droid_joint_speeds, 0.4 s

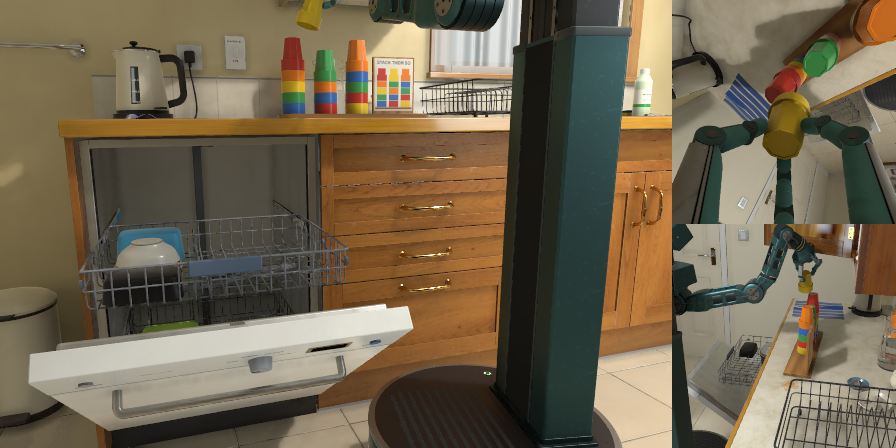R joints 76 95 66 33 -107 -161, 333 -491 1236, 48 4 -88, -46 86 -21, 44, tips 0 -30 152, 27 16 152, -25 15 152. Torso joints 485. Base. Camera 440 983 890, -10 -98 -19, -99 11 -1

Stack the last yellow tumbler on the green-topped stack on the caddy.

[-0.16, 0.07, -0.31, -0.94, 0.00, -0.20, 0.80, 0.000, 0.003, -0.001, 0.000, 0.000, 0.000, 0.000, 0.000, 0.000, 0.000, 0.000, 0.000, 0.000]
